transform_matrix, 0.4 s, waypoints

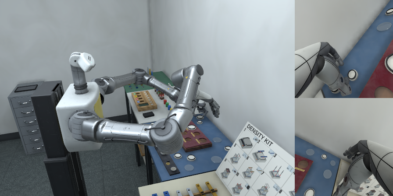R 647 -115 273, 0 0 -100, 100 0 0, 104, tips 9 -10 133, 25 112 135, 7 113 135, -11 113 131. L 737 270 51, 4 -1 -100, -96 27 -5, 22, tips 15 -24 123, 17 -77 124, 6 -47 80, -11 -44 71. Base. Camera 335 -1167 851, 4 91 -40, 100 -7 -6
right matrix: -0.001 1.000 -0.003 0.647 1.000 0.001 -0.001 -0.115 -0.001 -0.003 -1.000 0.273; gripper: 0.104; thumb: 0.009 -0.010 0.133; index: 0.025 0.112 0.135; middle: 0.007 0.113 0.135; ring: -0.011 0.113 0.131
left matrix: -0.273 -0.961 0.045 0.737 -0.962 0.273 -0.014 0.270 0.002 -0.047 -0.999 0.051; gripper: 0.022; thumb: 0.015 -0.024 0.123; index: 0.017 -0.077 0.124; middle: 0.006 -0.047 0.080; ring: -0.011 -0.044 0.071
base: 0.000 0.000 0.000

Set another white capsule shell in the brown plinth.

right matrix: -0.001 1.000 -0.001 0.647 1.000 0.001 -0.001 -0.115 -0.001 -0.001 -1.000 0.274
left matrix: -0.276 -0.960 0.044 0.739 -0.961 0.276 -0.013 0.266 0.000 -0.046 -0.999 0.027; gripper: 0.013; thumb: 0.016 -0.028 0.121; index: 0.018 -0.069 0.122
base: 0.001 0.000 0.000
